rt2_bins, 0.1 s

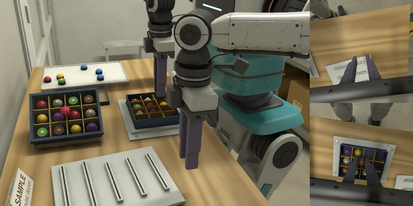R 307 2 83, 0 -1 -100, 15 99 -1, 25. L 385 339 87, 0 0 -100, 16 99 0, 28. Base. Camera 647 807 475, -33 -83 -45, -93 37 0

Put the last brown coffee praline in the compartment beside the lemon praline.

0 125 135 120 128 128 128 209 128 128 128 128 128 128 199 128 128 128
